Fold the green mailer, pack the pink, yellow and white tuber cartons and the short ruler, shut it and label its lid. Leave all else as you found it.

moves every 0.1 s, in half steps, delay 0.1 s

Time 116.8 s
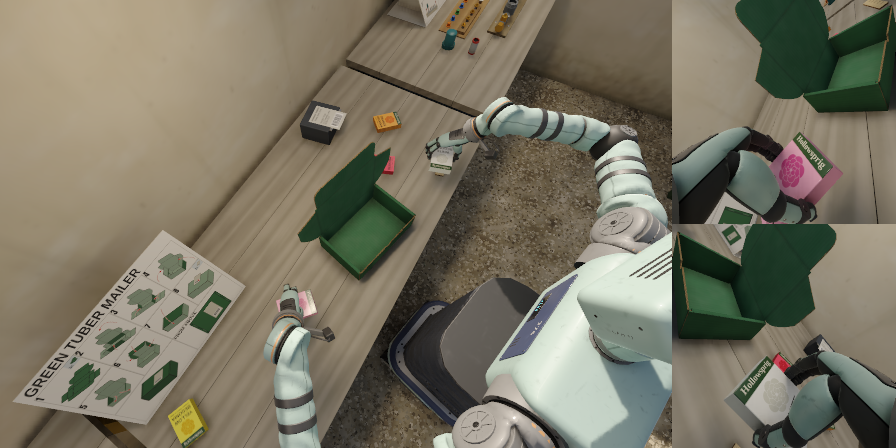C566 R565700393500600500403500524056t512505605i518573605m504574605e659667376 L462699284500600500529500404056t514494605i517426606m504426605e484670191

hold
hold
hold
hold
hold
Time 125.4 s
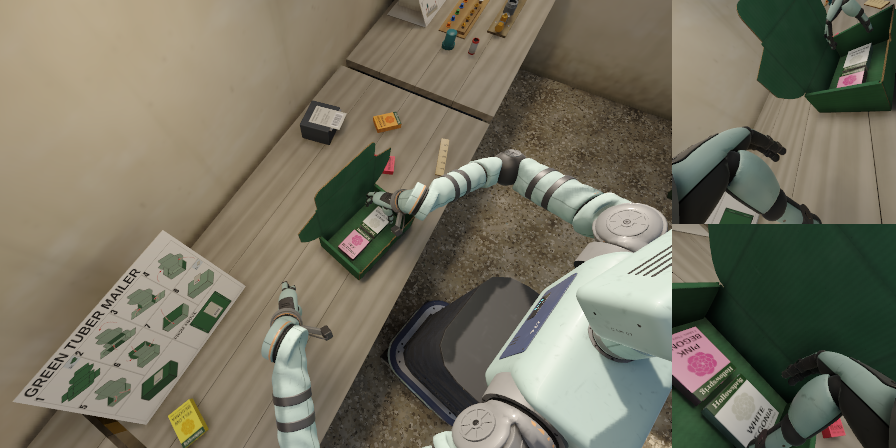C566 R518710355500600500428500570075t512496605i518584606m504583606e602681370 L460699284500600500528500404074t513504605i517417606m503417605e483670192

R576444530500494500500
R584464546500486498500
R583480560500478498500
R580492570500472498500
R578496574500468498500
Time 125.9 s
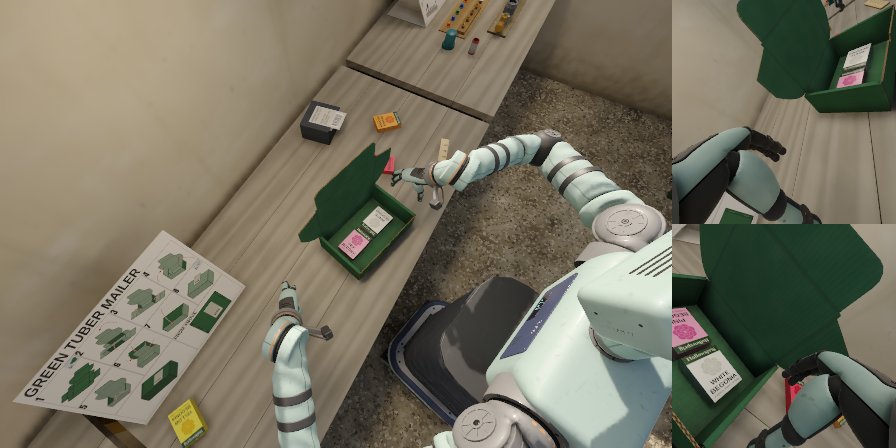C566 R539699366499600500420499559075t512496605i518584606m504583606e622674379 L461699284500600500528500404074t513504605i517417606m503417605e483670192

R576498576498468500500e610488497
R574498576500468500500e600486491
R574498574500468500500e587480488
R574498574500468498500e575482484
R557498557502474500500e547486488
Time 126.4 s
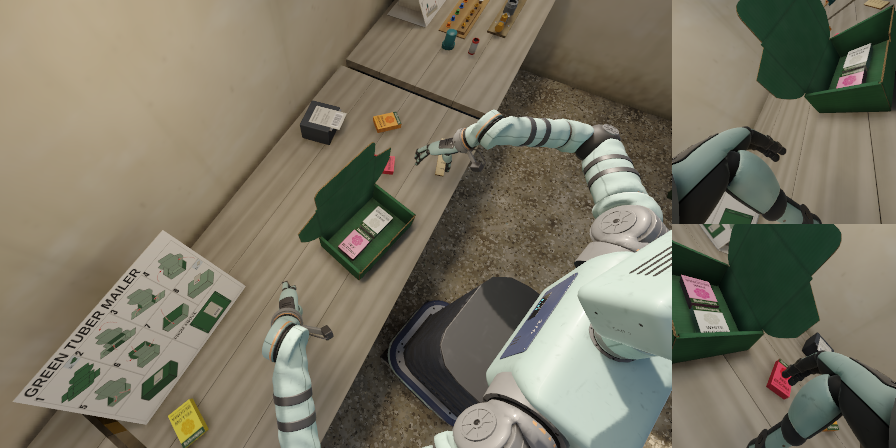C566 R559699387500600499405500532075t512496605i518584606m504583606e652669378 L461699284500600500528500404074t513504605i517417606m503417605e483670192

R527498527
hold
R500498498500500498500
hold
hold
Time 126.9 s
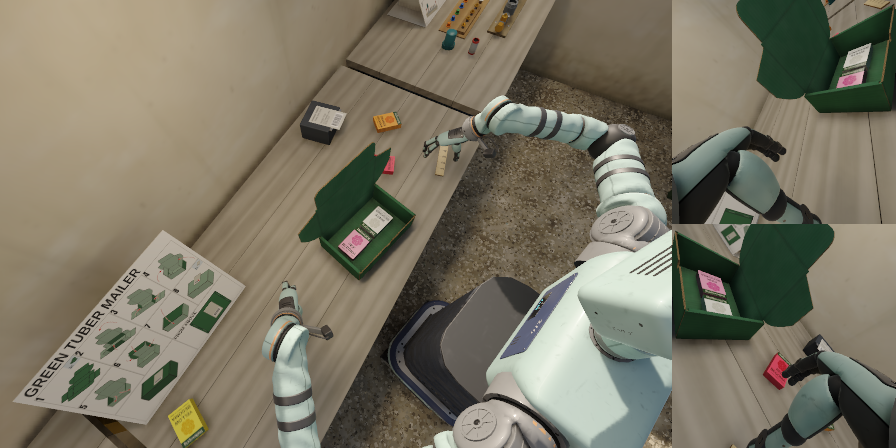C566 R564699393500600500403500523075t512496605i518584606m504583606e659667376 L461699284500600500528500404074t513504605i517417606m503417605e483670192

hold
hold
R500498498
hold
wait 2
L472500463504474500500t500502500i500498500m500498500
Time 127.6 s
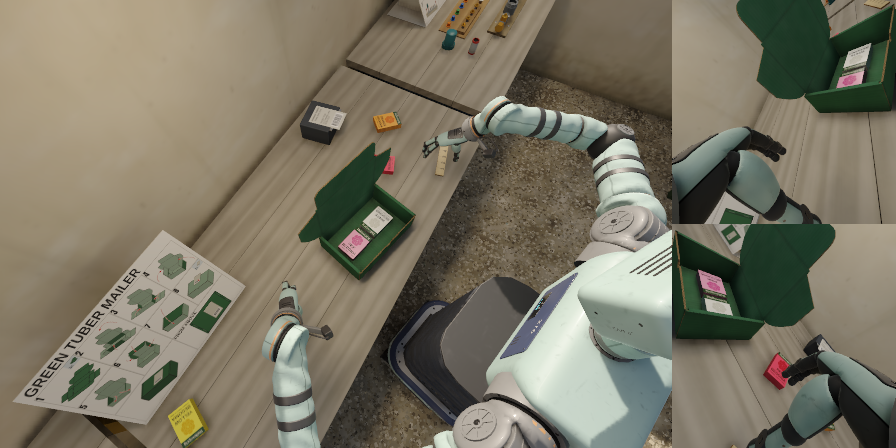C566 R564699393500600500403500524075t512496605i518584606m504583606e658667376 L461699284500600500528500404074t513504605i517417606m503417605e483670192

L440504429506448498500
L430504417508440498500t500502500
L430504417508438500500e526488453
L430504417506438500500
L428504417506438498500
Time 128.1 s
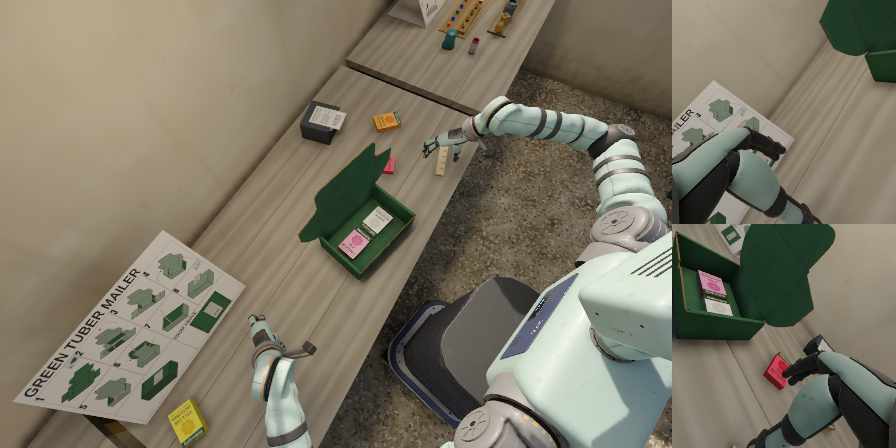C566 R564699393500600500403500524075t512496605i518584606m504583606e658667376 L444701266501600507570505429078t513506605i517415606m503415605e489666180

L430504419506438498500
L430504419506438500500
L430504417506438500500e508502492
L430504417506438500500
L430504417506438500500
